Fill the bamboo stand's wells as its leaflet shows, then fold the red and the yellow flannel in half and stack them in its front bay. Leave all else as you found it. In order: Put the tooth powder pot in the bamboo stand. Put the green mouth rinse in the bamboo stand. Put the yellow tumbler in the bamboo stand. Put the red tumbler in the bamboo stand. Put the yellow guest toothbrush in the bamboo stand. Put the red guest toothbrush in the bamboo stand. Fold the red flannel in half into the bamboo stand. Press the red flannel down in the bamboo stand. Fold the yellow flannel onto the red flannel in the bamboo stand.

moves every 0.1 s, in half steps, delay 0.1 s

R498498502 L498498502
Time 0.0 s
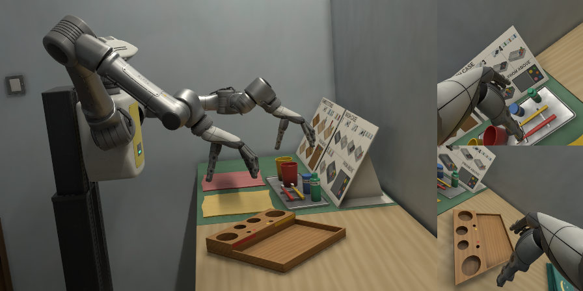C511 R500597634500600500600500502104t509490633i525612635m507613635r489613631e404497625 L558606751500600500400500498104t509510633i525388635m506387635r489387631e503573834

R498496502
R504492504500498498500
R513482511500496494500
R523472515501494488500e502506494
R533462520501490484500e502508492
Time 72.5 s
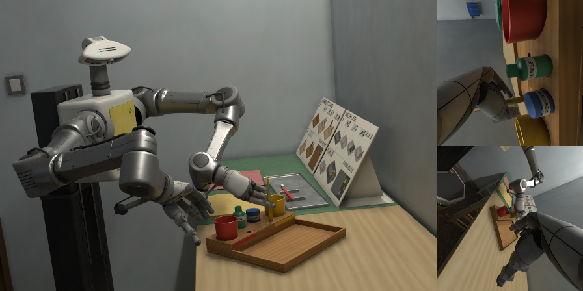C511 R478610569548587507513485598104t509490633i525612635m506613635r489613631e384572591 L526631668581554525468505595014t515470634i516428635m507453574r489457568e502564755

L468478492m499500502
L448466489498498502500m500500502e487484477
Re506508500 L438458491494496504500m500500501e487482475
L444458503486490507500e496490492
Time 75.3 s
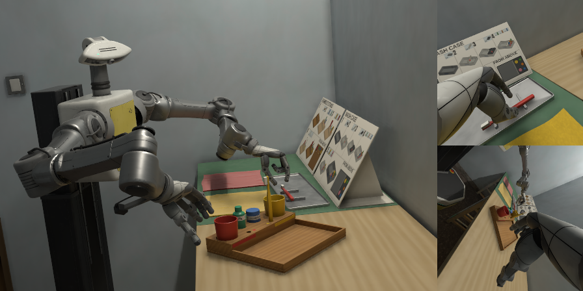C511 R477610569548587507513485598104t509490633i525612635m506613635r489613631e384573591 L544638753519593470402521503014t515470634i516428635m507453580r489457571e494584856

L518518539482486509500
L509510520488490505500
L502504508
hold
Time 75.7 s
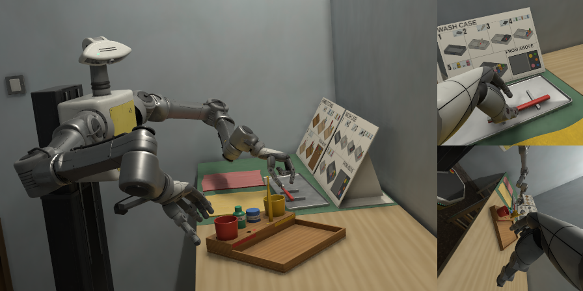C511 R477610569548587507513485598104t509490633i525612635m506613635r489613631e385573591 L549642761516590459401512490014t515470634i516428635m507453580r489457571e488587863

hold
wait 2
L498500500
hold
hold
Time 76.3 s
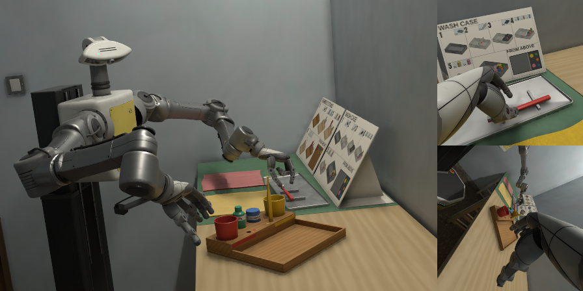C511 R478610569548587507513485598104t509490633i525612635m506613635r489613631e385573591 L549642761516590458401512489014t515470634i516428635m507453580r489457571e488587863

hold
L498512500t500498500i500502500
L498524498t500499500i500501500e504512492
L498532500t500493499i501506499m500500499r500500499
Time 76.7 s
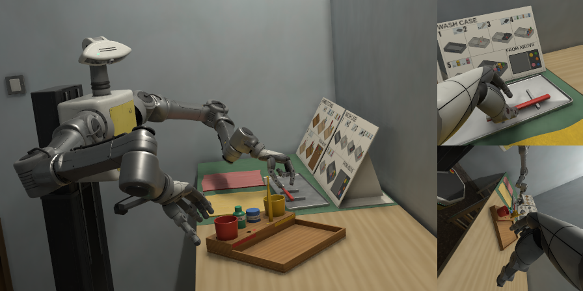C511 R477610569548587507513485598104t509490633i525612635m506613635r489613631e385573591 L549643761516590459401513489013t515470634i516428635m507453580r489457571e488588863

L500530502t500499500i500502500m500499500r500500501
L498524502t500499500r500500501
L498514502t500494499i501506499m500500499r500500498
L498506502t500500501i500501501m500500501r500500499
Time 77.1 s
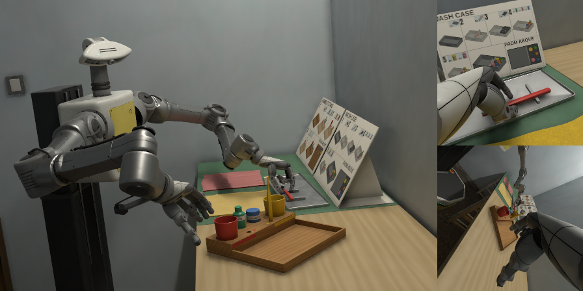C511 R478610569548587507513485598104t509490633i525612635m506613635r489613631e385573591 L549649761516590459401512489009t516467634i517431635m507453580r489457572e488591862

Lt500496499i500504499m500501500
Lt499503501i499497501m500500501r500500501
Lr500500501
Lt500501501i500499501
Lt500496500i500504500
Lt501495500i501506500
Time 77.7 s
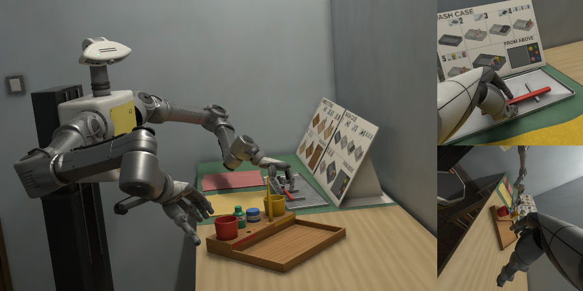C511 R477610569548587507513485598104t509490633i525612635m506613635r489613631e385573591 L549650761516590459401512489007t516466634i517433636m507453580r489457571e487592862

Lt501495500i501506500
Lt501496500i501505500
Lt500496499i500505499
Lt501490497i501511496m500500497r500500498
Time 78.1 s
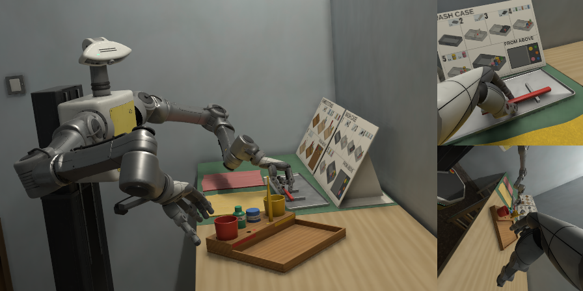C511 R477610569548587507513485598104t509490633i525612635m506613635r489613631e385573591 L549650761516590459401513489001t516462635i517437636m507453580r489457571e487592862

Lt502484494i503516493r500500497
L498496502t502483493i503516493m500500496r500500497
L498478502500502500500t502481493i503517493m500500497r500500497
L498456500502502498500t502482494i502517494m500500497r500500497
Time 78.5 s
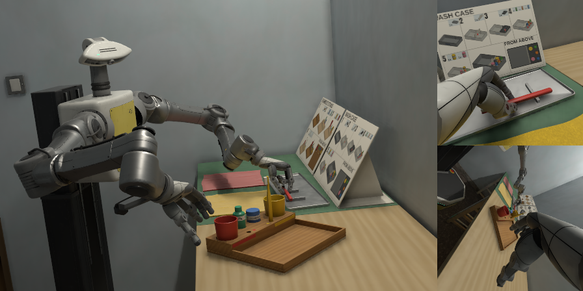C511 R478610569548587507513485598104t509490633i525612635m506613635r489613631e385573591 L548650761516590458401512490000t517461634i518439635m507453577r489457568e487592862

L494436492506508492500t502482494m500500497r500500497
L489426479513514487500t502482494m500500497r500499497e520456491
L484424463517520481500t502482494m500500497r500499497e529458477
L478430449519522479500t502482494m500500497r500499497e534468468
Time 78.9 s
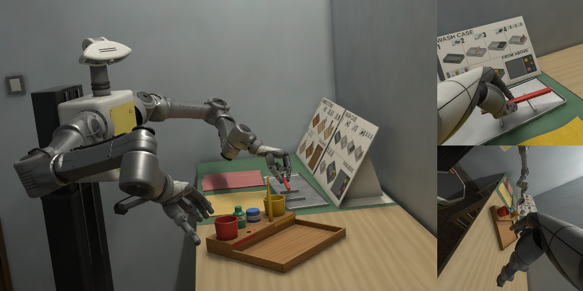C511 R477610569548587507513485598104t509490633i525612635m506613635r489613631e385573591 L547636758519591463402520498000t517461634i517439636m507453573r489456564e490585862

L475438439519524479500t502482494m500500497r500499497e536478460
L473444437519524479500t502482494m500500497e539480450
L473450435519524477500t502482494m500499497r500499498e539484446
L473456433519524477500t502482494r500498499e539484440
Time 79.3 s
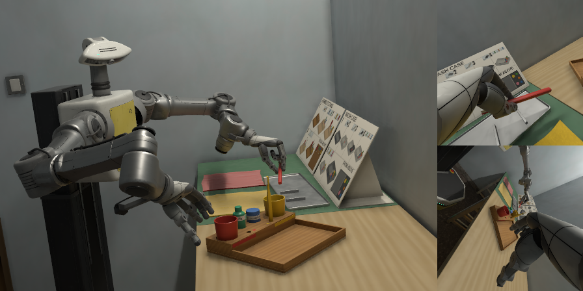C511 R478610569548587507513485598104t509490633i525612635m506613635r489613631e385573591 L543624745529592472408534518000t517461634i517438636m507452569r489455561e497580854

L471458431519524477500t502482494e537486438
L469462430517522479500t502482494e535484434
L469466430517522479500t502482493
L469468430519524477500t502482493
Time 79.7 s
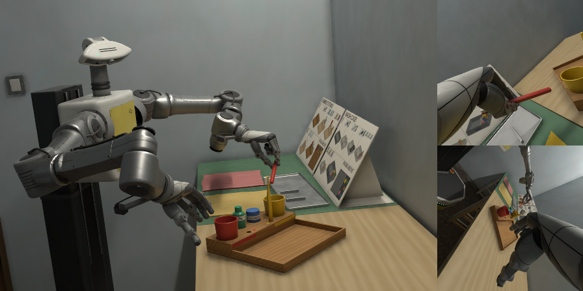C511 R478610569548587507513485598104t509490633i525612635m506613635r489613631e384573591 L538616732538590478418544536000t517461634i517438636m507451568r489453560e504576841

L471470429519524477500t502482493
L471472429519524477500t501483494e526476425
L469476428519524479500t501483494e522474425
L467478430517524479500t501482494e518474425
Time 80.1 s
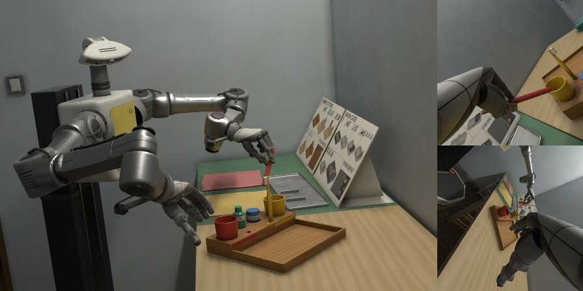C511 R478610569548587507513485598104t509490633i525612635m506613635r489613631e384573591 L532610716550585483434550556000t517461634i517438636m507451568r489453560e510572826

L467480430517524477500t501482494e516470423
L469482430519524477500t501482494
L471482429519524479500t502482494
L469484428517524479500t501482494
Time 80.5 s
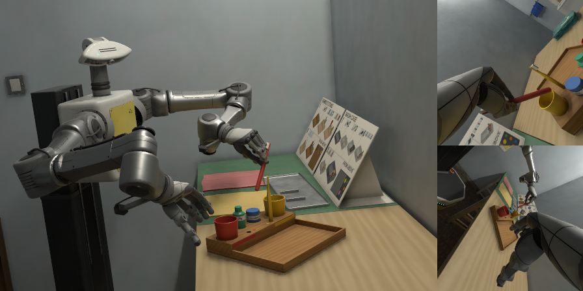C511 R478610569548587507513485598104t509490633i525612635m506613635r489613631e384573591 L526606699562577485456550575000t517461634i517438636m507451568r489453560e514566810

L469488430517524479500t501482494e504472428
L469490430519524477500t501482494e498466426
L469492432519524477500t501482493e494470428
L469498432519524479500t501482493e491478431
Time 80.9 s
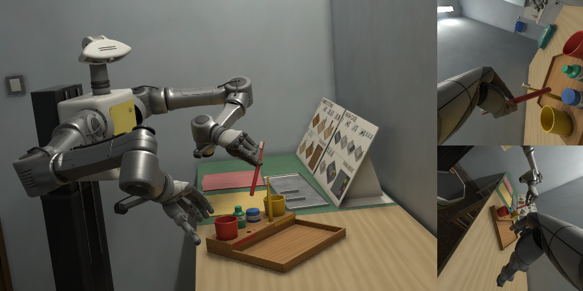C511 R478610569548587507513485598104t509490633i525612635m506613635r489613631e384572591 L521603685571569484475545586000t517461634i517438636m507451568r489453560e514560795

L471496433517524479500t501482493e489474433
L471502435517524477500t501483494i503518493e487478433
L471506436519524477500t501483494e483480433
L473510439519524479500t501482494e483482439
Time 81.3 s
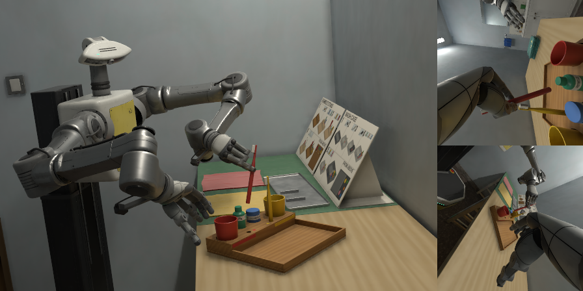C511 R478610569548587507513485598104t509490633i525612635m506613635r489613631e384573591 L514603668579557480500533594000t517461634i517438636m507451568r489453560e512555780

L475516441519524479500t501482494
L475522443517524479500t501482494
L476534451517524479500t501482494
L482544459517522481500t501482494e482510453
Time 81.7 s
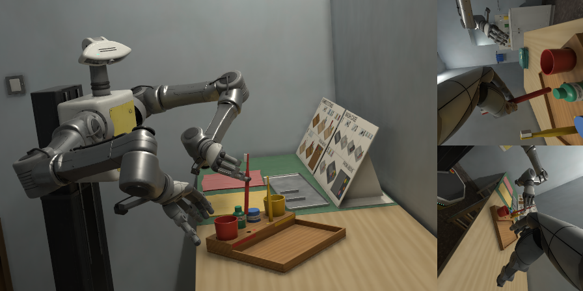C511 R478610569548587507513485598104t509490633i525612635m506613635r489613631e384573591 L509607655584547474520518596000t517461634i517438636m507451568r489453560e508552768

L487548473513518485500t501482493e486514463
L491544488509512488500t501482493e489520473
L494526498506508494500t501482493e496518490
L498508502t501483494e498510496
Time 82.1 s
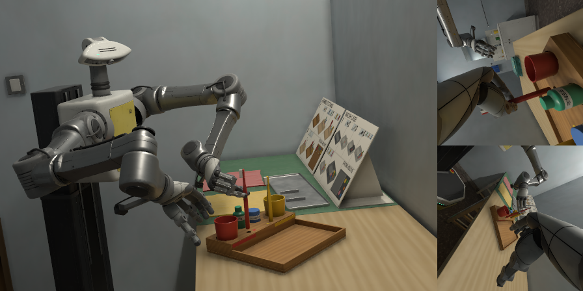C511 R478610569548587507513485598104t509490633i525612635m506613635r489613631e384573591 L507617649586540468532506595000t517461634i517438636m507451568r489453560e505554760

Lt501483494
Lt501482494
Lt501482494
Lt501482494
Lt501482494
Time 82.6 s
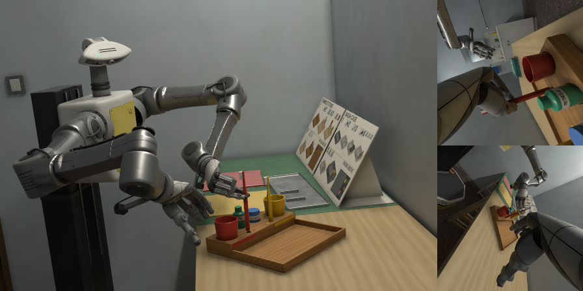C511 R478610569548587507513485598104t509490633i525612635m506613635r489613631e384573591 L507617649585541468533505594000t517461634i517438636m507451568r489453560e505555760

L500496504t501482494
Lt501482494
Lt501482493
Lt501482493
Lt501482493
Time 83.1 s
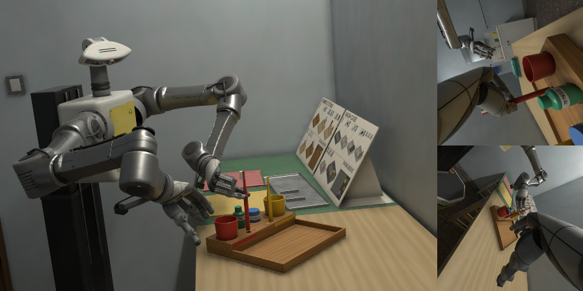C511 R478610569548587507513485598104t509490633i525612635m506613635r489613631e384573591 L507617649585541468533505594000t517461634i517438636m507451568r489453560e505555760

L498500502t501483494
L498504502502498498500t501483494
L498506502504498496500t501482494
L498506502t501482494
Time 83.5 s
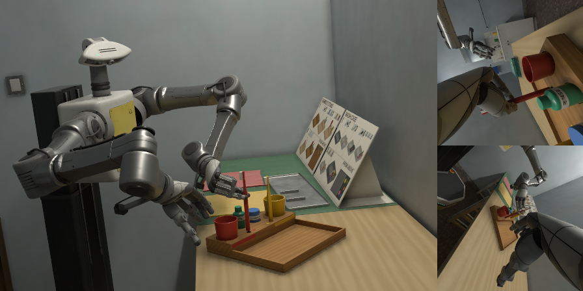C511 R478610569548587507513485598104t509490633i525612635m506613635r489613631e384573591 L507618649586541468533505594000t517461634i517438636m507451568r489453560e505555760

L498508504t501482494
L498508504t501482494
L498506502t501482494
Lt501482494
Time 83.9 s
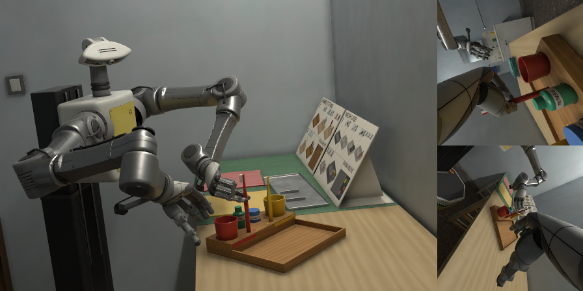C511 R478610569548587507513485598104t509490633i525612635m506613635r489613631e384573591 L507620650586540469532503595000t517461634i517438636m507451568r489453560e504556759

Lt501482493
Lt501482493
Lt501482493
L500502504t501483494
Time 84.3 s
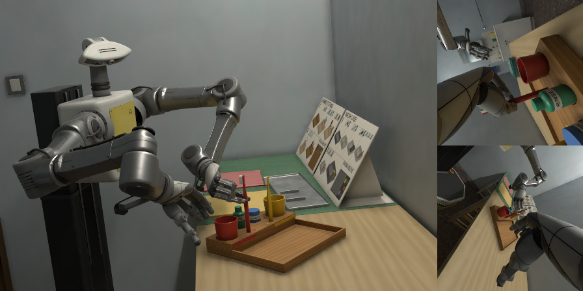C511 R478610569548587507513485598104t509490633i525612635m506613635r489613631e384573591 L507620649586540469532503595000t517461634i517438636m507451568r489453560e504557759

L498512504t501483494
L498522502t501482494
L498526502t501482494
L498524502t501482494
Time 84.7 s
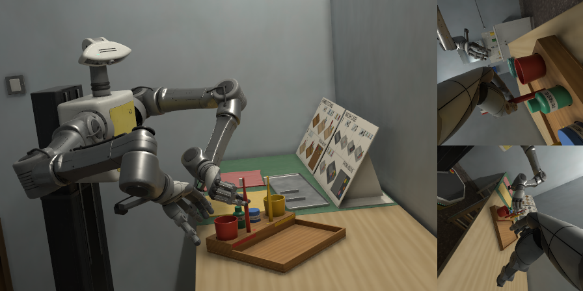C511 R478610569548587507513485598104t509490633i525612635m506613635r489613631e384573591 L507623650586540469532503595000t517461634i517438636m507451568r489453560e504559759

L498520502t501482494e498516492
L498512502t501482494
L498504504t501482494
Lt501482494
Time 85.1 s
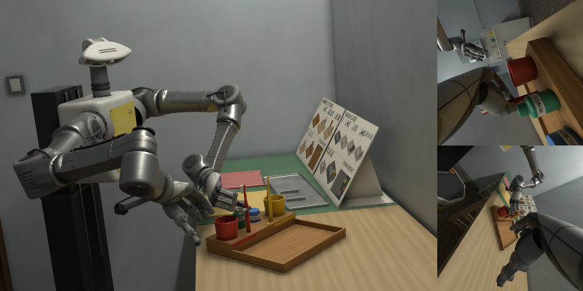C511 R478610569548587507513485598104t509490633i525612635m506613635r489613631e384573591 L507628649586540469532503595000t517461634i517438636m507451568r489453560e504562758

Lt501482493
Lt501482493
Lt501491497i502509497
Lt500500501i500501500
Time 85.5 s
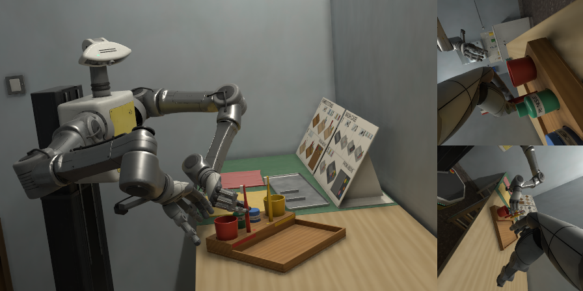C511 R478610569548587507513485598104t509490633i525612635m506613635r489613631e384573591 L507628650586540469532503595000t517461634i517438636m507451568r489453560e504563758

Lt500501500i500499500
hold
Lt500500499i500499499
Lt500501500i500499500
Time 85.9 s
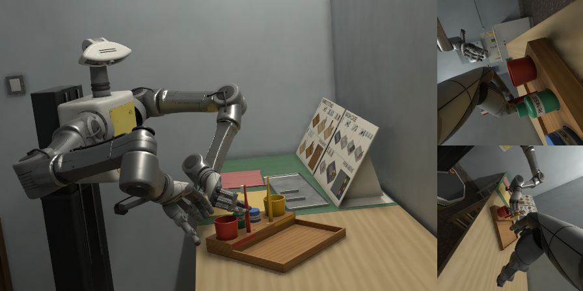C511 R478610569548587507513485598104t509490633i525612635m506613635r489613631e384573591 L507628650586540469532503595003t516463635i517437636m507451568r489453560e504563758

Lt499504500i499495500m500500501
Lt499508500i499491500m500499504r500502505
Lm500500505
Lt499504500i499496500m500502508r500501506
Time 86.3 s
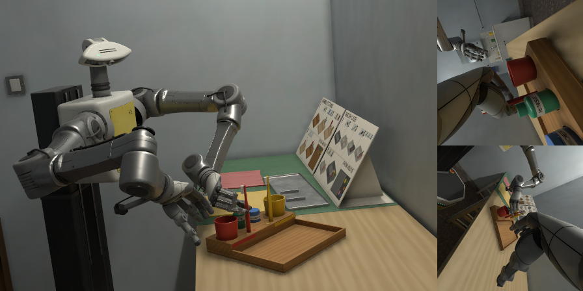C511 R478610569548587507513485598104t509490633i525612635m506613635r489613631e384573591 L507628650586540469532503595009t516467635i517432636m507451569r489453561e504563758

Li500499500m500502506r500501506
Lm499500504r500501505
L492494504m499500502r500502504
L478488509m500500502r500501502
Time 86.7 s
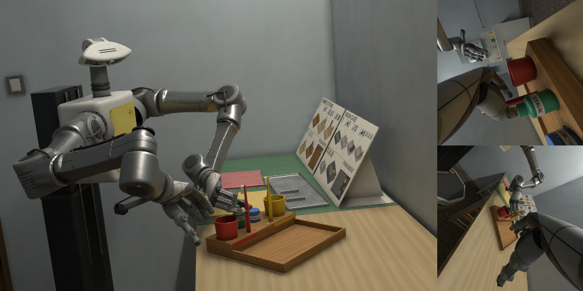C511 R478610569548587507513485598104t509490633i525612635m506613635r489613631e384573591 L507628650586540469532503595014t515471635i516428636m507453577r489456569e504563758

L465482514m500500502
L459478518m500500502e498480494
L459480516m500500502
L465484512500500500500
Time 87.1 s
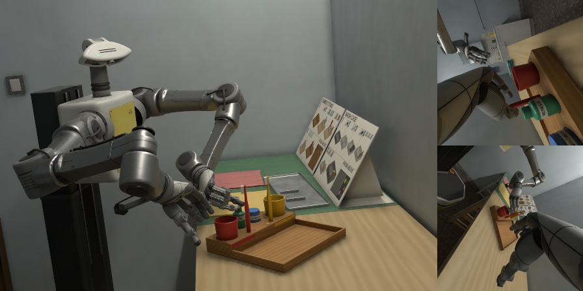C511 R478610569548587507513485598104t509490633i525612635m506613635r489613631e384573591 L502625651586540469533503595014t515471635i517428636m507453579r489457571e504560758

L476490509
L490492506
L496496504
hold
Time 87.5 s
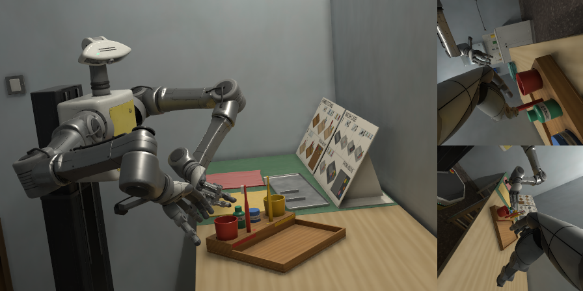C511 R478610569548587507513485598104t509490633i525612635m506613635r489613631e384573591 L496623653586540469533503594014t515471635i517428636m507453580r489457571e504558757

hold
Lt500501500i500498500m500500501
Lt498509501i500488502m499499512r500501505
Lt496523501i503475502m498490533r499498528
Lt495533500i506467500m497461550r498477552
Lt495531497i505473497m498440542r498438553
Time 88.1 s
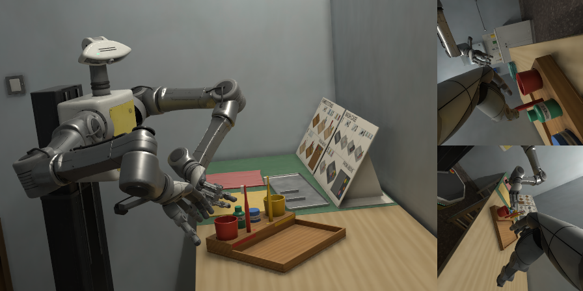C511 R478610569548587507513485598104t509490633i525612635m506613635r489613631e384572591 L496622654586540469533503595029t513479636i517416638m506453594r489459579e504558757

Lt497519497i506484497m501444521r500438533
Lm503472503r501453508
Lm502488500r501481499
Lm501496500r501491499
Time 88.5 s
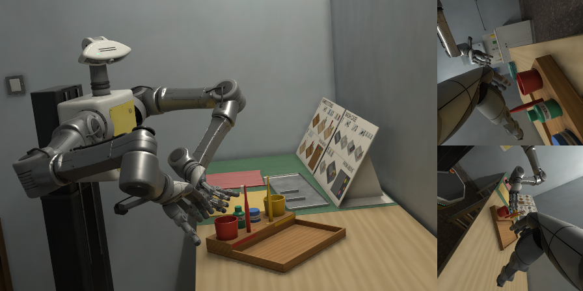C511 R478610569548587507513485598104t509490633i525612635m506613635r489613631e384572591 L496622654586540469533503595103t509510633i524390636m506391635r488395633e504558757

B498501502
B491503507
B481507514
B470510522
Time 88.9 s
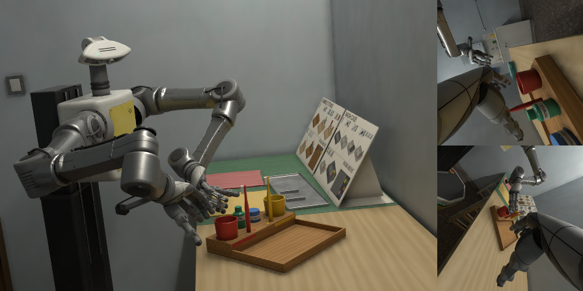C511 R478611570548587508512485598104t509490633i525612635m506613635r489613631e384572592 L496623655586541470532503595104t509510633i525388635m507387635r489386632e502558759

B460513529
B452515535
B446518540
B441519545
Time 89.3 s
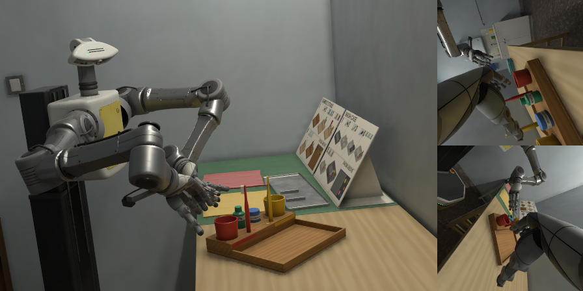C511 R477610587547587511504485599104t509490633i525612635m506613635r489613631e382572600 L488622673589540477524503597104t509510633i525388635m507387635r489386632e487558777

B437520547
B434520549
B434520549
B435520548
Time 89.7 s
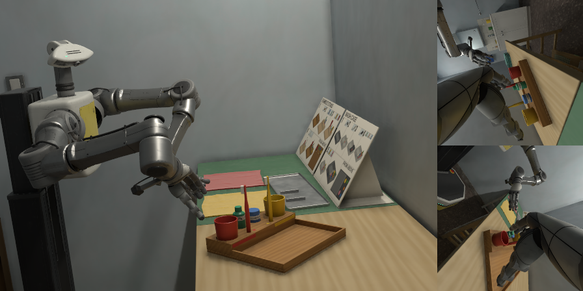C511 R475610615545587518491485598104t509490633i525612635m506613635r489613631e379572615 L474622702591540489511503599104t509510633i525388635m507387635r489386632e458558804

B439520545
B444518542
B451516537
B459513531
